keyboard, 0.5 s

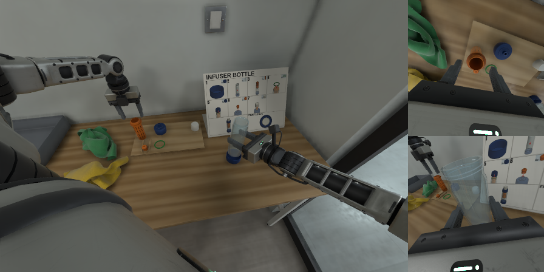R 125 418 390, -63 23 74, 76 0 65, 56. L -310 406 506, 0 100 0, 98 0 21, 64. Base. Head 30 47. Camera 1357, 0 73 69, 100 0 0

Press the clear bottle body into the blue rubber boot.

R> d1 f10 w1 x10
